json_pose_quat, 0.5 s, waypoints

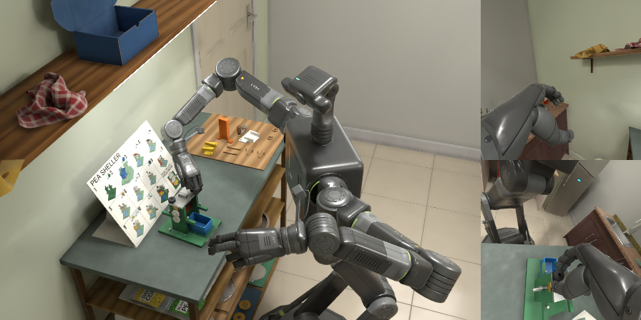R 382 -230 169, 0 -1 -100, -37 93 -1, 27, tips 15 26 125, 23 68 125, 7 68 125, -10 40 66, -21 39 59. L 334 419 508, 61 -45 -66, -80 -35 -50, 61, tips 15 -8 124, 24 -85 125, 6 -85 125, -10 -40 66, -21 -39 59. Base. Camera 406 1268 1382, -11 -80 -59, -99 16 -3
{"right": {"position": [0.382, -0.230, 0.169], "rotation": [0.001, -0.189, 0.982, -0.003], "gripper": 0.027, "thumb": [0.015, 0.026, 0.125], "index": [0.023, 0.068, 0.125], "middle": [0.007, 0.068, 0.125], "ring": [-0.010, 0.040, 0.066], "little": [-0.021, 0.039, 0.059]}, "left": {"position": [0.334, 0.419, 0.508], "rotation": [0.016, -0.708, 0.571, -0.415], "gripper": 0.061, "thumb": [0.015, -0.008, 0.124], "index": [0.024, -0.085, 0.125], "middle": [0.006, -0.085, 0.125], "ring": [-0.010, -0.040, 0.066], "little": [-0.021, -0.039, 0.059]}, "base": [0.000, 0.000, 0.000]}

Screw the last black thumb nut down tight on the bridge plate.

{"right": {"position": [0.383, -0.229, 0.169], "rotation": [-0.001, -0.551, 0.834, -0.001], "gripper": 0.005, "thumb": [0.017, 0.045, 0.119], "index": [0.023, 0.059, 0.123], "middle": [0.006, 0.059, 0.122], "ring": [-0.010, 0.040, 0.064], "little": [-0.021, 0.039, 0.057]}, "left": {"position": [0.335, 0.421, 0.507], "rotation": [0.015, -0.708, 0.571, -0.415], "gripper": 0.062, "little": [-0.021, -0.039, 0.060]}}
